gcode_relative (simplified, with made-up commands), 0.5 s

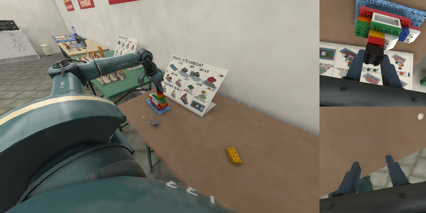R 321 -365 884, 0 0 -100, -30 -95 0, 48. L 471 483 926, 40 -5 -92, 13 99 0, 31. Base. Head 47 40. Camera 87 63 1258, 52 56 -64, 74 -68 0

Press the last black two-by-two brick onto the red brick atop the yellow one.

T2 G91 G1 X0.1 Y0.7 Z-15.0 A0.0 B0.0 C0.0 S20.5
